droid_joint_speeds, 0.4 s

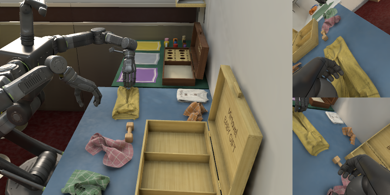R joints 108 82 -75 125 -89 74 -157, 425 -296 972, 0 0 -100, 92 39 0, 42, tips 15 18 124, 21 75 125, 4 75 125, -12 76 121, -28 78 109. L joints 100 44 -89 90 116 -65 -46, 527 130 868, 0 1 -100, -7 100 1, 55, tips 15 -12 125, 21 -82 125, 4 -82 126, -13 -81 121, -27 -83 109. Torso joints 181. Base. Camera 767 -1340 1561, -8 88 -47, 100 8 -1

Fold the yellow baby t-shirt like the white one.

[0.00, 0.00, 0.00, 0.00, 0.00, 0.00, 0.00, 0.57, 0.000, 0.000, 0.000, 0.000, 0.000, 0.000, 0.000, 0.000, 0.000, 0.000, 0.000, 0.000, 0.000, 0.000, 0.000, -0.04, 0.03, -0.07, 0.00, 0.02, 0.08, -0.08, 0.43, 0.000, 0.000, 0.000, 0.000, 0.000, 0.000, 0.000, 0.000, 0.000, 0.000, 0.000, 0.000, 0.000, 0.000, 0.000, -0.001, 0.000, 0.000, 0.000]
